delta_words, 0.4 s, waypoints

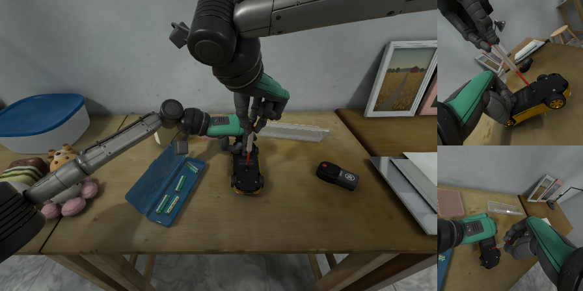R 61 237 320, 0 100 -1, 73 1 68, 2, tips 15 38 124, 24 55 125, 6 55 124, -10 43 56, -22 42 51. L 68 362 378, 47 88 5, -88 48 -6, 0, tips 21 -44 80, 19 -39 121, 6 -44 75, -10 -40 66, -22 -38 60. Base. Head 5 25. Camera 416, -2 67 74, 100 2 0

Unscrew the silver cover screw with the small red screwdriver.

R down 1 ccw 41 close 2t502511496i498492497m500496498r500500500l500500500 L down 5 away 1 tipaway 0t500499500i500501499m500500500r500500501l500500500 B500500500 E499500
